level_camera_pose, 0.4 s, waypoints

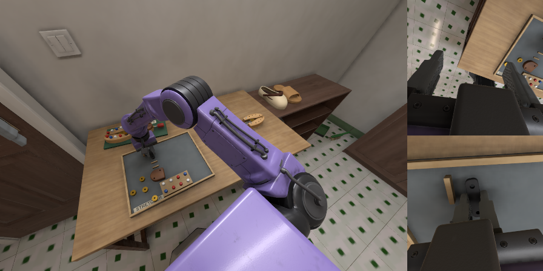R -269 576 387, 0 100 0, 82 0 57, 17. L -533 282 198, 0 100 0, 78 0 63, 94. Base. Head -39 49. Camera 598, 0 75 66, 100 0 0
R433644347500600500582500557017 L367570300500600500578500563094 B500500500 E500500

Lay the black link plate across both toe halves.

R435634348500600500582500557000
